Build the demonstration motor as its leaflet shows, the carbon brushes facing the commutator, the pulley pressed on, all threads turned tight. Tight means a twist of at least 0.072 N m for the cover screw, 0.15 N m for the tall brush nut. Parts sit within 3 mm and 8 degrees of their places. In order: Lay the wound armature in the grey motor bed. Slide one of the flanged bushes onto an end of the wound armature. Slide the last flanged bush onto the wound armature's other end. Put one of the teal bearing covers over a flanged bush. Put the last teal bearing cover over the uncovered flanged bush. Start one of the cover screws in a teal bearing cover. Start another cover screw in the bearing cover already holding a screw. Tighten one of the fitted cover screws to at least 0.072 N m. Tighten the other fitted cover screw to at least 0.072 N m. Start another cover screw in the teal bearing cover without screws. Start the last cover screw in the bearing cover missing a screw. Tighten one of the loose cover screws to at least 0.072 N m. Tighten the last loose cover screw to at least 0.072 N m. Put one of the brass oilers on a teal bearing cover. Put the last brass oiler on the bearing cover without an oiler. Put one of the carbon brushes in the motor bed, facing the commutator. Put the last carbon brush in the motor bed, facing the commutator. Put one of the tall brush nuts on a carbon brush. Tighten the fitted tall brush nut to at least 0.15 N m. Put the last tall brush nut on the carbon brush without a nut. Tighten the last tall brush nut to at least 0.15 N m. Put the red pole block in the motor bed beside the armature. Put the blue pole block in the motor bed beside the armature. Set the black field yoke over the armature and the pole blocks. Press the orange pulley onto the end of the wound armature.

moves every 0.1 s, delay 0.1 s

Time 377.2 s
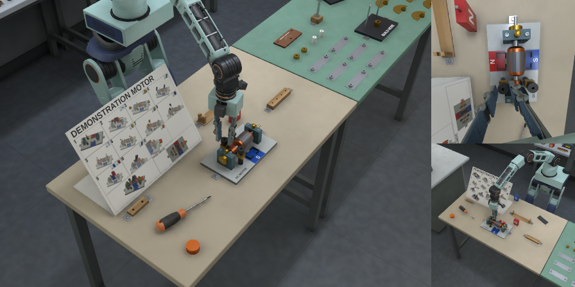C545 R505803561499600501594501467030e459691622

R500501500500447500500
R500501500500467500500
hold
hold
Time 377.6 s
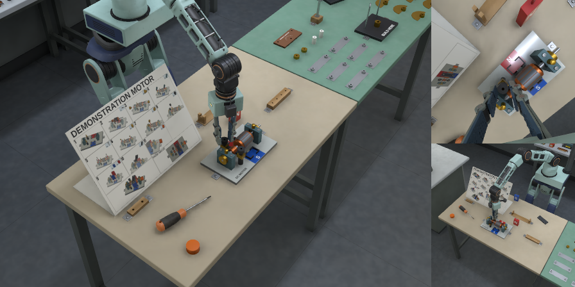C545 R505803561499600500592501538030e454692619

R500500501501500500500
hold
hold
R500501499499512499471e505497503
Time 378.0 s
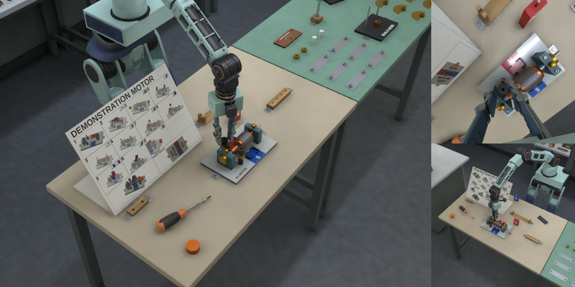C545 R505803561499600501592500540030e454692619

R500501499499526499500
R500500500500540500500
R500500500500551500500
R500500500500556500500
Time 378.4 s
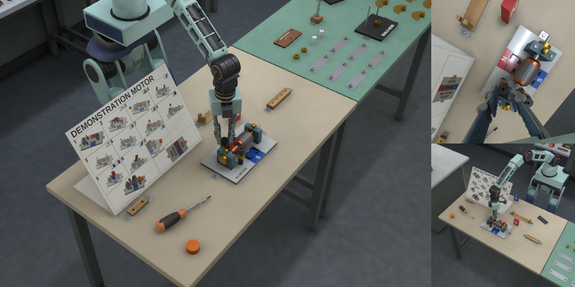C545 R505803561500600501600500503024e457691620

R500500500500558501500
R500500500500557501500
R500500500500558501500
R500500500500557501500
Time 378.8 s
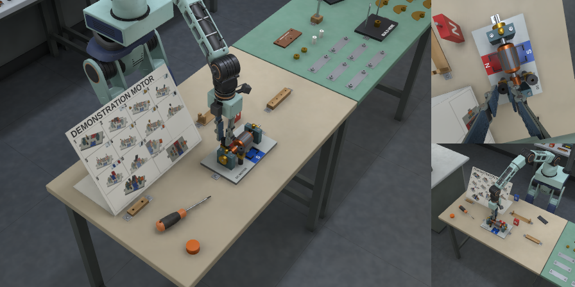C545 R505803561500600500567500426024e462690624

R500500500500558501500
R500500500500558500500
R500500500501558500500
R500500500501557500500e515505509
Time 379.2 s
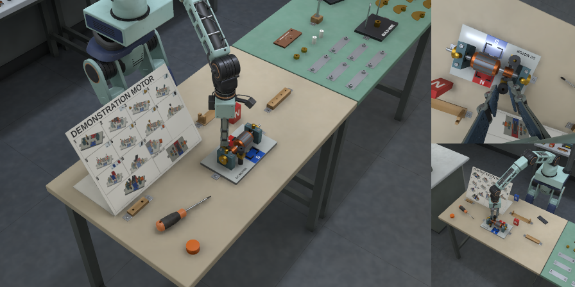C545 R505803561500600500486500401024e467691627

R500500500500557500500
R501500500500558501500
R500500499500557501500
R500500499500559500500
